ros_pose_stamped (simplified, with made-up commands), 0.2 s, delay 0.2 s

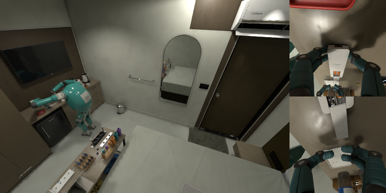R 425 -27 30, -5 -26 -97, 93 -36 5, 16, tips 0 -17 129, 12 16 131, -12 15 130. L 489 190 20, -7 -29 -96, 98 -22 -1, 44, tips 0 32 145, 12 -29 146, -12 -29 146. Base. Camera -1501 1485 1414, 12 -81 -57, -99 -16 2
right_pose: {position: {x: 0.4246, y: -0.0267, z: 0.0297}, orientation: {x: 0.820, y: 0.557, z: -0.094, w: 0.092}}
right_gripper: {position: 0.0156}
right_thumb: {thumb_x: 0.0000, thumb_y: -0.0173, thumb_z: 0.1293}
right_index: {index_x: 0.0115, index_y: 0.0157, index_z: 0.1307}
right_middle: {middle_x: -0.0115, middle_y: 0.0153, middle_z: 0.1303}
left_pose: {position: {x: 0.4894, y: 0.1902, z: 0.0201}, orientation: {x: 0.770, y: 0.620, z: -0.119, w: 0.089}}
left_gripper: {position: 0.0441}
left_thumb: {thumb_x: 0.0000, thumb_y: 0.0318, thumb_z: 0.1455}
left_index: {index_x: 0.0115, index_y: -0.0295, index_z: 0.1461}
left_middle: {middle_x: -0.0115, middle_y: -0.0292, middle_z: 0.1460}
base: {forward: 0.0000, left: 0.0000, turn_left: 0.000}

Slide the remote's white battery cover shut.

right_pose: {position: {x: 0.4245, y: -0.0268, z: 0.0268}, orientation: {x: 0.820, y: 0.557, z: -0.096, w: 0.093}}
right_gripper: {position: 0.0157}
right_thumb: {thumb_x: 0.0000, thumb_y: -0.0172, thumb_z: 0.1293}
right_index: {index_x: 0.0115, index_y: 0.0159, index_z: 0.1312}
right_middle: {middle_x: -0.0115, middle_y: 0.0145, middle_z: 0.1302}
left_gripper: {position: 0.0289}
left_thumb: {thumb_x: 0.0000, thumb_y: 0.0088, thumb_z: 0.1390}
left_index: {index_x: 0.0115, index_y: -0.0116, index_z: 0.1414}
left_middle: {middle_x: -0.0115, middle_y: -0.0106, middle_z: 0.1404}
